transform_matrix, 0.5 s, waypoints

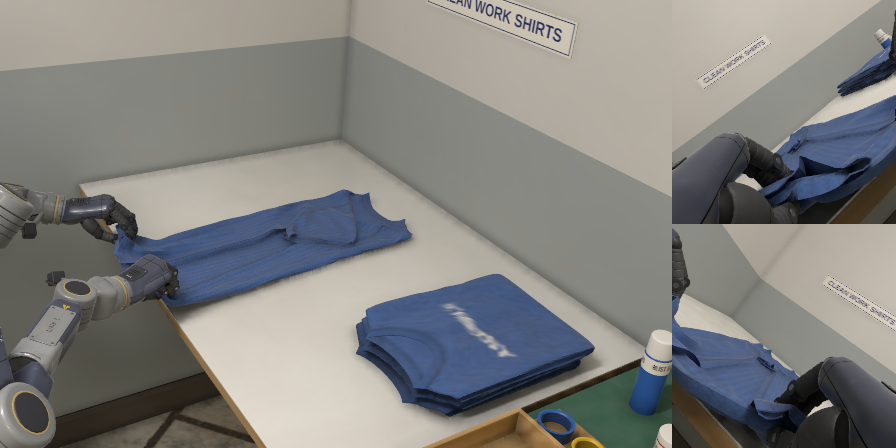R 469 -99 844, 58 24 -77, 72 30 63, 0, tips 18 41 122, 24 54 126, 5 49 123, -10 43 56, -22 42 51. L 474 116 844, 59 -24 -77, -72 28 -64, 0, tips 18 -43 122, 27 -56 126, 6 -56 125, -10 -43 56, -22 -42 51. Base. Camera -7 -1306 1692, 51 72 -47, 83 -55 7
right matrix: -0.382 0.716 0.584 0.469 0.924 0.295 0.242 -0.099 0.001 0.633 -0.774 0.844; gripper: 0.000; thumb: 0.018 0.041 0.122; index: 0.024 0.054 0.126; middle: 0.005 0.049 0.123; ring: -0.010 0.043 0.056; little: -0.022 0.042 0.051
left matrix: -0.370 -0.715 0.593 0.474 -0.929 0.285 -0.236 0.116 0.000 -0.638 -0.770 0.844; gripper: 0.000; thumb: 0.018 -0.043 0.122; index: 0.027 -0.056 0.126; middle: 0.006 -0.056 0.125; ring: -0.010 -0.043 0.056; little: -0.022 -0.042 0.051
base: 0.000 0.000 0.000

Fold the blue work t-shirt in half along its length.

right matrix: -0.382 0.727 0.570 0.469 0.924 0.302 0.234 -0.098 -0.002 0.616 -0.788 0.858; thumb: 0.020 0.073 0.105; index: 0.018 0.032 0.116; middle: 0.005 0.035 0.115; ring: -0.010 0.042 0.056; little: -0.021 0.042 0.051
left matrix: -0.371 -0.730 0.574 0.475 -0.929 0.295 -0.225 0.116 -0.005 -0.617 -0.787 0.858; thumb: 0.020 -0.074 0.105; index: 0.020 -0.036 0.116; middle: 0.005 -0.037 0.114; little: -0.021 -0.041 0.052
